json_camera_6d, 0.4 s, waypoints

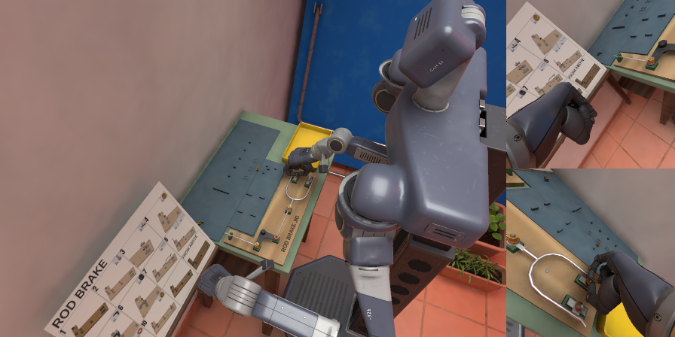R 158 25 1267, -3 63 77, -95 -25 17, 0, tips 13 36 107, 22 55 108, 6 44 69, -10 42 62, -21 41 56. L -85 333 950, 1 65 76, 66 57 -49, 0, tips 21 -44 80, 18 -47 124, 6 -44 74, -10 -40 66, -22 -39 60. Base. Camera 1005, 0 -65 -76
{"right": {"position": [0.158, 0.025, 1.267], "rotation": [-0.304, 0.731, -0.611, -0.952, -0.252, 0.171], "gripper": 0.000, "thumb": [0.013, 0.036, 0.107], "index": [0.022, 0.055, 0.108], "middle": [0.006, 0.044, 0.069], "ring": [-0.010, 0.042, 0.062], "little": [-0.021, 0.041, 0.056]}, "left": {"position": [-0.085, 0.333, 0.950], "rotation": [0.751, -0.506, 0.424, 0.660, 0.568, -0.492], "gripper": 0.000, "thumb": [0.021, -0.044, 0.080], "index": [0.018, -0.047, 0.124], "middle": [0.006, -0.044, 0.074], "ring": [-0.010, -0.040, 0.066], "little": [-0.022, -0.039, 0.060]}, "base": [0.000, 0.000, 0.000]}

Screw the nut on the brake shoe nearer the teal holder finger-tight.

{"right": {"position": [0.158, 0.025, 1.268], "rotation": [-0.304, 0.732, -0.610, -0.952, -0.252, 0.171], "gripper": 0.000, "thumb": [0.019, 0.040, 0.104], "index": [0.019, 0.051, 0.105], "middle": [0.006, 0.044, 0.069], "ring": [-0.010, 0.042, 0.062], "little": [-0.021, 0.041, 0.056]}, "left": {"position": [-0.085, 0.333, 0.950], "rotation": [0.751, -0.506, 0.424, 0.660, 0.568, -0.493], "gripper": 0.000, "thumb": [0.021, -0.044, 0.080], "index": [0.018, -0.048, 0.125], "middle": [0.006, -0.044, 0.074], "ring": [-0.010, -0.040, 0.066], "little": [-0.022, -0.039, 0.060]}, "base": [0.000, 0.000, 0.000]}
